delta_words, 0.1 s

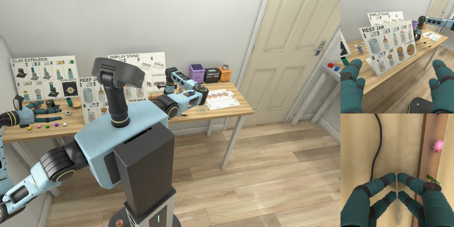R 10 898 1137, -9 100 -2, -23 0 97, 1, tips 19 -10 131, 19 8 131, -19 8 132, -19 -9 132. L -535 611 670, 50 38 78, 86 -10 -50, 112, tips 19 66 131, 19 -66 131, -19 -66 131, -19 66 131. Base. Camera 1771, 2 68 74, 100 -3 0

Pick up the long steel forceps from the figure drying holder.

R up 2 near 1 close 1t500503499i500495498m500496497r500504497 L right 0 tipaway 0 B500500500
